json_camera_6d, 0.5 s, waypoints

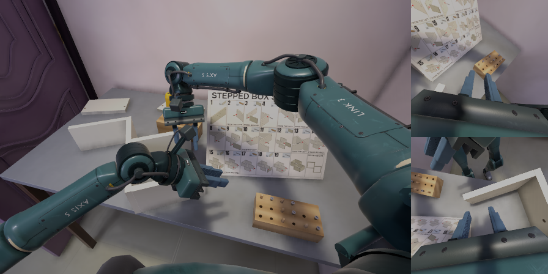R -54 29 572, 8 96 26, -98 12 -14, 40. L 35 100 470, 79 25 56, 36 55 -76, 23. Base. Head -22 42. Camera 578, 0 -74 -67
{"right": {"position": [-0.054, 0.029, 0.572], "rotation": [0.160, 0.246, -0.956, -0.984, 0.115, -0.135], "gripper": 0.040}, "left": {"position": [0.035, 0.100, 0.470], "rotation": [0.498, -0.798, -0.340, 0.359, 0.546, -0.757], "gripper": 0.023}, "base": [0.000, 0.000, 0.000], "head": [-0.382, 0.733]}

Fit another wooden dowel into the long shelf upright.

{"right": {"position": [-0.054, 0.029, 0.572], "rotation": [0.160, 0.246, -0.956, -0.984, 0.115, -0.135], "gripper": 0.040}, "left": {"position": [0.168, 0.145, 0.556], "rotation": [0.621, -0.751, -0.222, 0.478, 0.588, -0.652], "gripper": 0.023}, "base": [0.000, 0.000, 0.000], "head": [-0.382, 0.733]}
